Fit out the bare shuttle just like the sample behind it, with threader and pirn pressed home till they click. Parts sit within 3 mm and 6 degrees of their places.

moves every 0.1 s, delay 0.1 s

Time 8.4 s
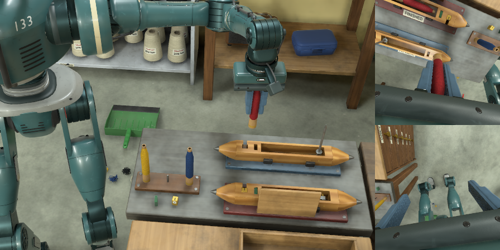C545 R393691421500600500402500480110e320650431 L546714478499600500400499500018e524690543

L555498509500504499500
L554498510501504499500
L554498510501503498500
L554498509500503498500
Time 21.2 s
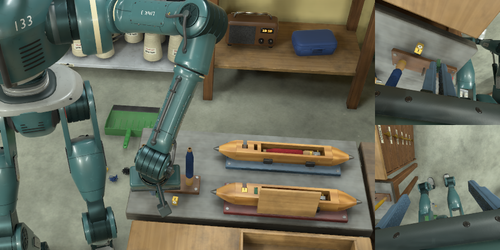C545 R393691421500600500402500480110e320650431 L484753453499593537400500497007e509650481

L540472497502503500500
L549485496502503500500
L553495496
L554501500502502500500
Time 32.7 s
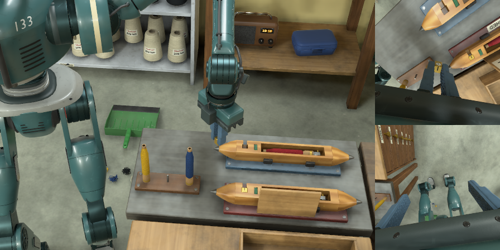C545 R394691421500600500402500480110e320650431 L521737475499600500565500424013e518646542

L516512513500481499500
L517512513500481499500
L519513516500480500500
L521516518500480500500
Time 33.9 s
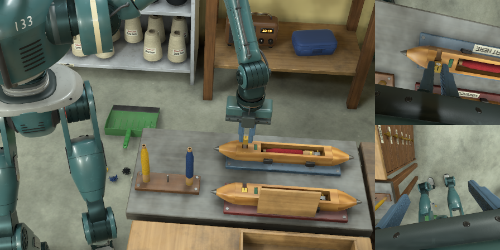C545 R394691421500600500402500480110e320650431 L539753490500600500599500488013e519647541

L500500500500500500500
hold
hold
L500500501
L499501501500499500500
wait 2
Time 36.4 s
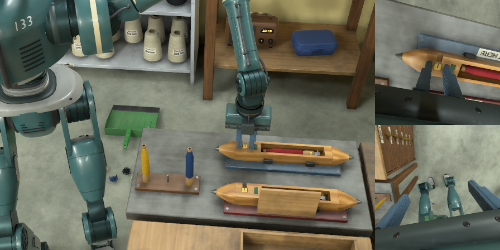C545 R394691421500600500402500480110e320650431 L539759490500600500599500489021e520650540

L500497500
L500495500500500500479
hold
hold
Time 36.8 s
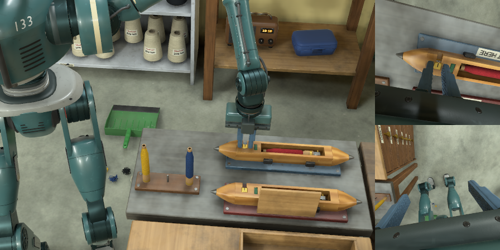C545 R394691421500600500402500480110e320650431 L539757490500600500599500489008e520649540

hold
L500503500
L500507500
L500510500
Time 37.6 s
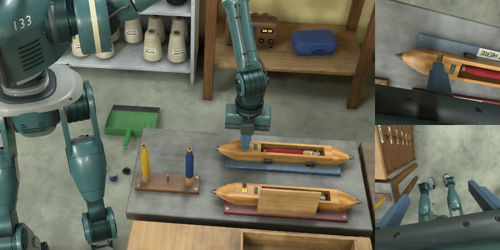C545 R393691421501600500402501480110e320650431 L539759490500600499599499489000e521651540

L500503500
L500493500501500500540
L500475500500500500540
L499459500500499500540
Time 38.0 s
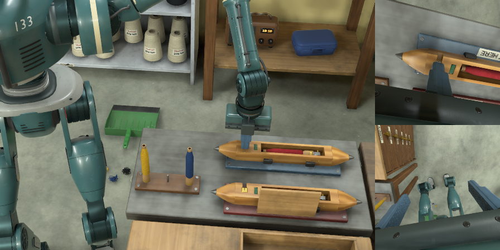C545 R394692420500600500402500480110e320650431 L539757490500600500599500489005e519648541

L497452500500499500540
L496453501500500500540
L493454502500500500540
L490456502500500500540
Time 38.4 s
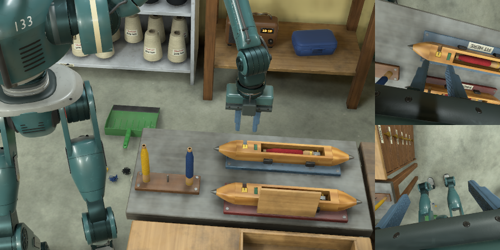C545 R394691421500600500402500480110e320650431 L537737490500600500599500489041e511637547

L490465502500500500540
L492476502500500501540
L495489501500500501540
L498496500500500500538
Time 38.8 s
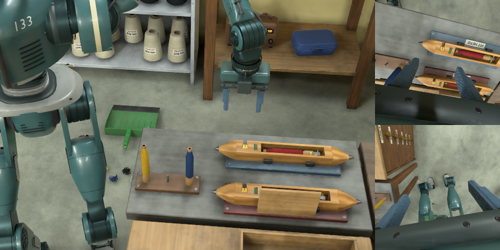C545 R393691421500600500402500480110e320650431 L534724491500600500599500489077e506632551

L500500500
hold
hold
hold
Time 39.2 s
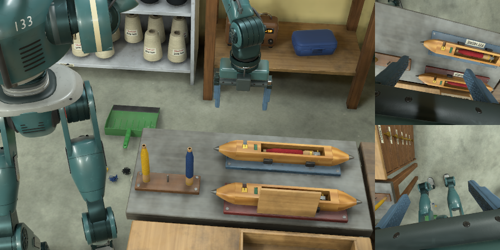C545 R394691421500600500402500480110e320650431 L534724491500600500599500489110e506632551

hold
hold
hold
hold
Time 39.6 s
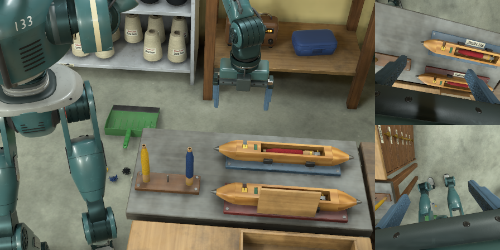C545 R394691421500600500402500480110e320650431 L534724491500600500599500489110e506632551

hold
hold
hold
hold
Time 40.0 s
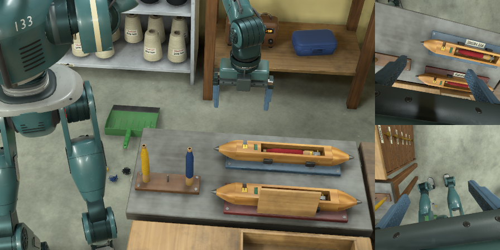C545 R394691421500600500402500480110e320650431 L534724491500600500599500489110e506632551

done
